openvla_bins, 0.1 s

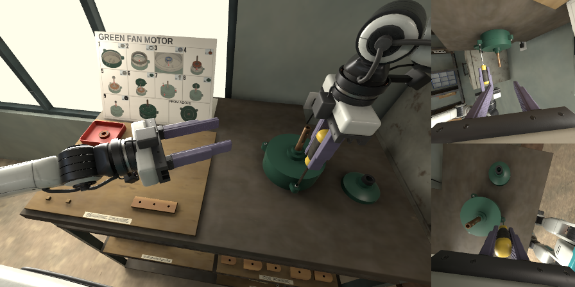R 216 31 451, -1 66 75, -12 75 -65, 29. L 7 -19 429, 93 -23 28, -35 -70 62, 60. Base. Head 12 49. Camera 534, 0 -66 -75

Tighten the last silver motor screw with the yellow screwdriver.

128 128 128 128 128 128 0 128 128 128 128 128 128 119 128 128 128 128 128
